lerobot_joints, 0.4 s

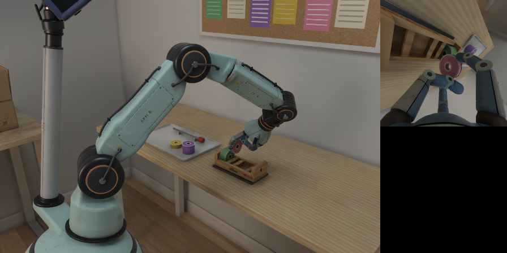R joints 24 28 85 40 79 -131, 488 -64 101, -1 63 -78, -1 78 63, 52, tips 0 28 102, 33 17 148, -32 16 148. Torso joints 144. Base. Camera -387 -740 629, 63 68 -37, 73 -68 -2
{"j1.pos": 24.2, "j2.pos": 28.3, "j3.pos": 85.1, "j4.pos": 40.3, "j5.pos": 79.2, "j6.pos": -131.2, "grip.pos": 36, "thumb_x.pos": 0.0, "thumb_y.pos": 28.3, "thumb_z.pos": 102.5, "index_x.pos": 33.2, "index_y.pos": 16.9, "index_z.pos": 148.5, "middle_x.pos": -32.1, "middle_y.pos": 16.1, "middle_z.pos": 148.2, "t1.pos": 143.5, "forward.pos": 0.0, "left.pos": 0.0, "turn_left.pos": 0.0}

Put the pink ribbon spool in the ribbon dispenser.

{"j1.pos": 23.7, "j2.pos": 30.1, "j3.pos": 87.2, "j4.pos": 41.6, "j5.pos": 75.5, "j6.pos": -133.7, "grip.pos": 26, "thumb_x.pos": 0.0, "thumb_y.pos": 28.3, "thumb_z.pos": 102.4, "index_x.pos": 24.4, "index_y.pos": 15.8, "index_z.pos": 147.1, "middle_x.pos": -23.2, "middle_y.pos": 15.2, "middle_z.pos": 146.7, "t1.pos": 143.5, "forward.pos": 0.0, "left.pos": 0.0, "turn_left.pos": 0.0}
